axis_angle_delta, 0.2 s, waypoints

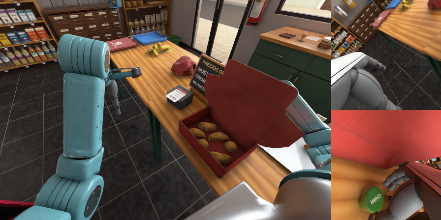R 397 -576 59, 20 -16 -97, 62 78 0, 65, tips 15 7 125, 21 87 125, 4 87 126. L 510 -26 272, 0 0 -100, -100 0 0, 96, tips 15 12 123, 21 -106 124, 4 -106 125. Base. Head -26 46. Camera 130 -35 576, 63 -30 -72, -43 -90 0

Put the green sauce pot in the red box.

right position: 0.0 0.0 -1.7; gripper: 7.0; thumb: 0.0 -0.2 0.0; index: 0.0 0.3 0.0; middle: 0.0 0.2 0.0
left position: 0.0 0.0 0.0
base: 0.0 0.0 0.0
